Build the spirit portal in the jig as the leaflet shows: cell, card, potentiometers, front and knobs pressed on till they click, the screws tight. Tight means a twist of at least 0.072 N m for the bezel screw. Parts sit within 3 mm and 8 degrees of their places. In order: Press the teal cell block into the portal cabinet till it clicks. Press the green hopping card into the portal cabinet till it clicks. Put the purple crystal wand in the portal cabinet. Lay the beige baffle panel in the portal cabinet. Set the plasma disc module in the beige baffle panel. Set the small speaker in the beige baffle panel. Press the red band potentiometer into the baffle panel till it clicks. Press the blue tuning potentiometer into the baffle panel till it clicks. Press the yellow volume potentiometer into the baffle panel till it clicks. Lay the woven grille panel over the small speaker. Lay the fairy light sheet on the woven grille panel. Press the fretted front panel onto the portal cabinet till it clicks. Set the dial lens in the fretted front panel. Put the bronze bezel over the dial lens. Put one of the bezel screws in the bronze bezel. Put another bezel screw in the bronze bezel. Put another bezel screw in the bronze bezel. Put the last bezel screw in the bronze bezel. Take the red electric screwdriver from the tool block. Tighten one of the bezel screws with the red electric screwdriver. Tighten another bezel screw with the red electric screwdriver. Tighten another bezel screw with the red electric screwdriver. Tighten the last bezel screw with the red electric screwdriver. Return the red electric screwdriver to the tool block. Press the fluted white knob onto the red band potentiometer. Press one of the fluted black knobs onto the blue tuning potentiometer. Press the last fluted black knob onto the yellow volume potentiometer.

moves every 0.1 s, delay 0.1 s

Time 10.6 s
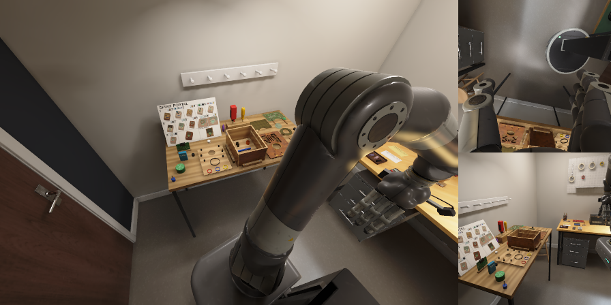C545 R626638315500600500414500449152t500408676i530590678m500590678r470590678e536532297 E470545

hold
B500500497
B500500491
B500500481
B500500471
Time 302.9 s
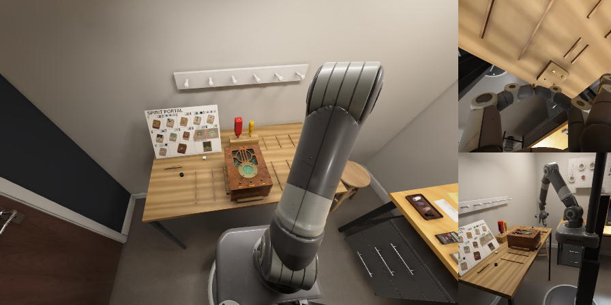C550 R604682355511599493577496563001t500486658i530622659m500510660r470619662e546541315 E495550

R444482499
R443483499
R443485499
R443486499
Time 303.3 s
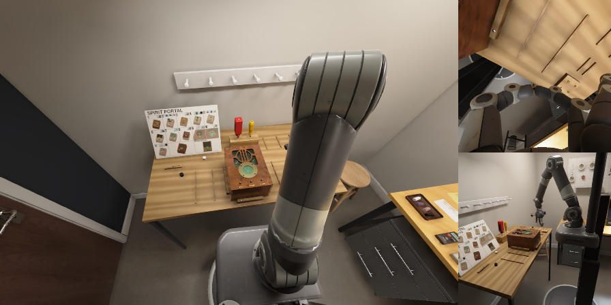C550 R580673355511599493577496563001t500486658i530622659m500510660r470619662e534533303 E495550

R443487499
R443488499
R443489499
R443490499
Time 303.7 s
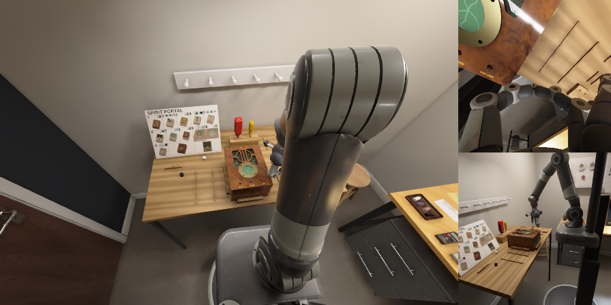C550 R554667354512599493577496563001t500486658i530622659m500510660r470619662e528529292 E495550

R446491499
R449493500
R454496500
R460499499
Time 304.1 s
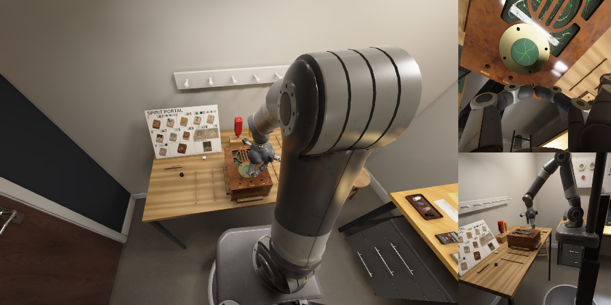C550 R530664353512599492577496563001t500486658i530622659m500510660r470619662e525528286 E495550

R468504499
R476508500
R487511501
R495510500
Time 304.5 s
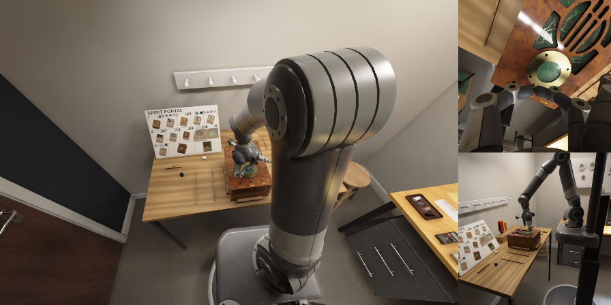C550 R516665353512599492577496563001t500486658i530622659m500510660r470619662e521528288 E495550

R499506499
hold
hold
hold
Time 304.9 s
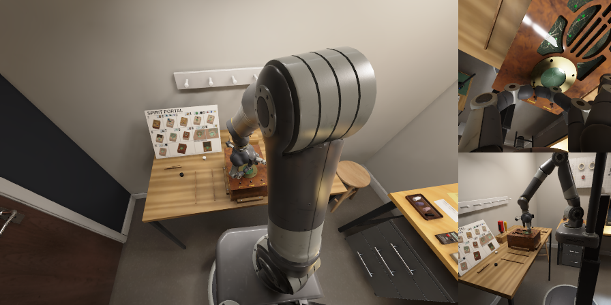C550 R514668353511599492577496563001t500486658i530622659m500510660r470619662e519529290 E495550

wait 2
R500501500
R500503501499500501500
R500504501
R501505500
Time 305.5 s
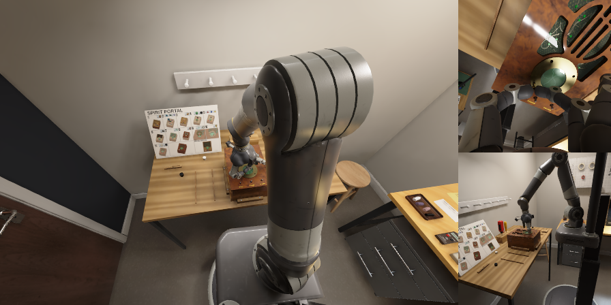C550 R514669353510599491577498563001t500486658i530622659m500510660r470619662e519529290 E495550

R501504499
R501504499i500502498r500501499
R500506500t500502499m500497499
R500507501i500503498
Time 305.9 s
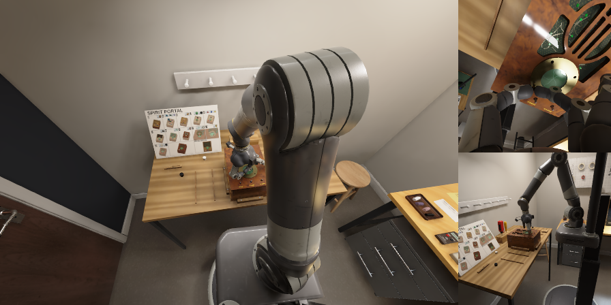C550 R514669353510599491577498563001t500485658i530623659m500509659r470619662e518530291 E495550

Ri500503497r500502499
Rm500496498r500502498
Ri500501499
Ri500502499r500501499
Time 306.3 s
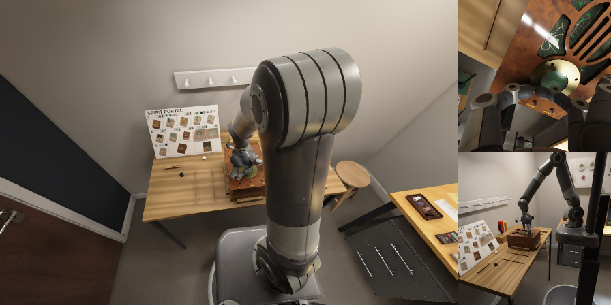C550 R514671353510599491577498563001t500485658i530623659m500510660r470621661e518530293 E495550

Ri500501499m500497499r500502498
Rt500501500m500499500r500502498
Rt500499500i500498502m500501500
Rt500497500m500502500
Rt500496500m500504500
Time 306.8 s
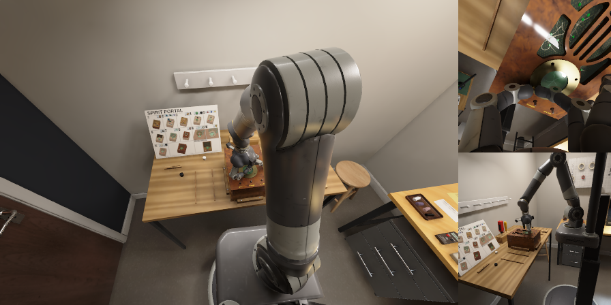C550 R514671353510599491577498563001t500485658i530624658m500510661r470617664e518530292 E495550

Rt500495500i500501500m500507500r500506495
Rr500506495
Ri500502498r500505496
Rr500505496
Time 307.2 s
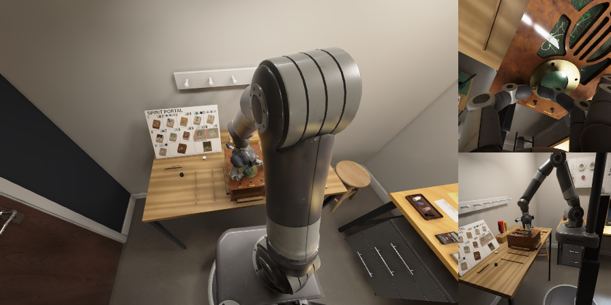C550 R514671353510599491577498563011t500481658i530623659m500516661r470619662e518530292 E495550

Rr500505496
R500499500i500503497
R500494500
R501488500
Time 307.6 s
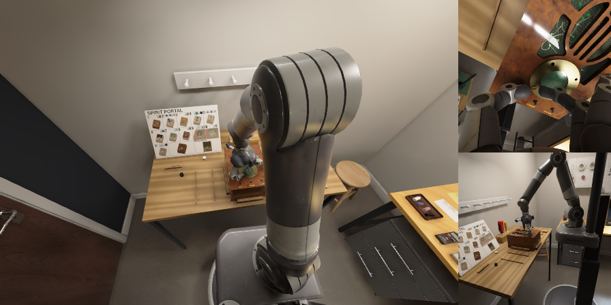C550 R514671353510599491577498563014t500480658i530622659m500517661r470623658e518530292 E495550

R501484500
R500484499
R500490500
hold
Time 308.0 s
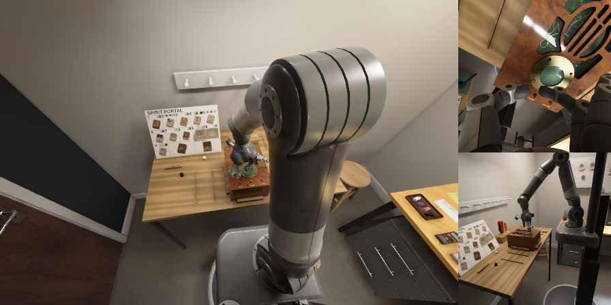C550 R514665353510599491577498563014t500480658i530622659m500517661r470624657e520529288 E495550

hold
hold
hold
hold
hold
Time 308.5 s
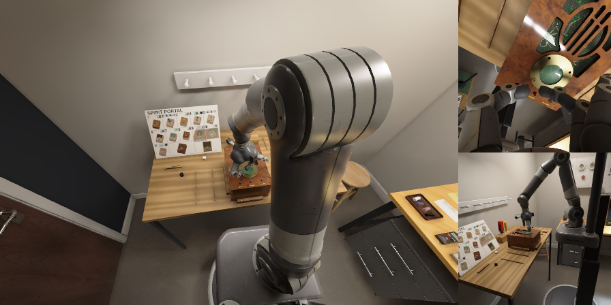C550 R514664353510599491577498563014t500480658i530622659m500517661r470624657e521528288 E495550

hold
R509501500
R519502500
R529503501
R537504501
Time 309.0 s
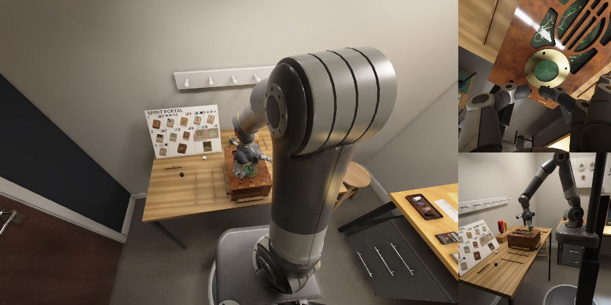C550 R520665353510599491577498563014t500480658i530622659m500517661r470624657e522528288 E495550

R546506501
R552507501
R555508502501500499500
R556508502
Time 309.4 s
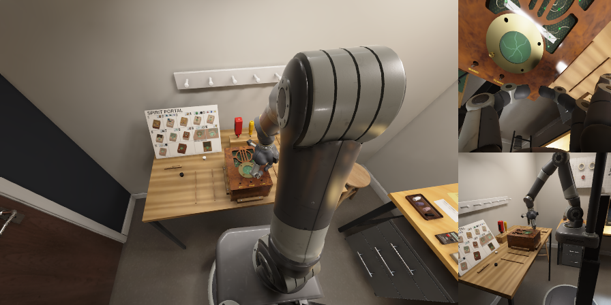C550 R541667354510599491577498563014t500480658i530622659m500517661r470624657e525529290 E495550

R557509502
R557510502
R558511501
R558511502
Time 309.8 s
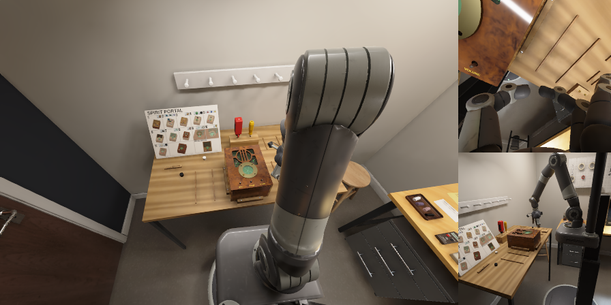C550 R566672355510599492577498563014t500480658i530622659m500517661r470624657e530531298 E495550

R558513502
R559514502
R558516502
R557516501
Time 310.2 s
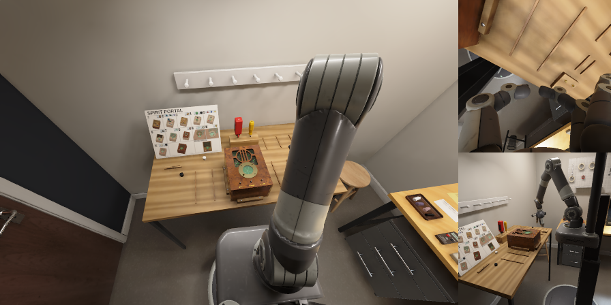C550 R592678356510599491577498563014t500480658i530622659m500517661r470624657e539536309 E495550

R554517501
R551517502
R544517502
R536517501
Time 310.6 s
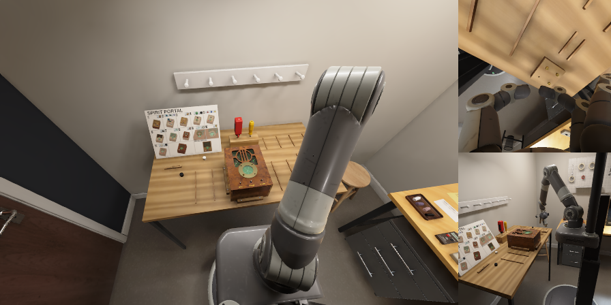C550 R615686357510599491577498563014t500480658i530622659m500517661r470624657e553545319 E495550

R528517501
R520517501
R511515500
R504512500501500499500
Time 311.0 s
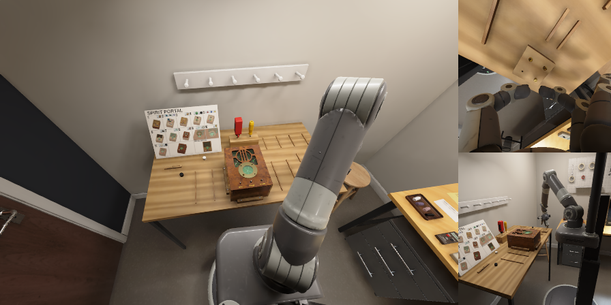C550 R627693357510599491577498563014t500480658i530622659m500517661r470624657e562552325 E495550

R501506500
hold
hold
hold
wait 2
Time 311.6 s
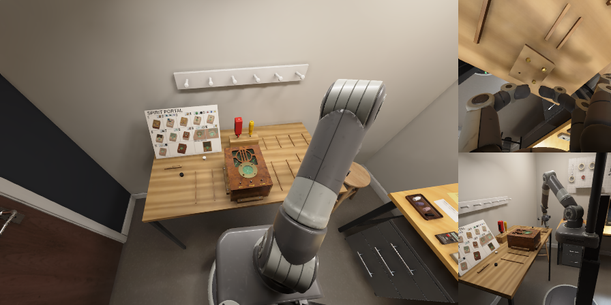C550 R627696357511599492577496563014t500480658i530622659m500517661r470624657e564554326 E495550

R500505500
R500511500
R500512500
R501509500
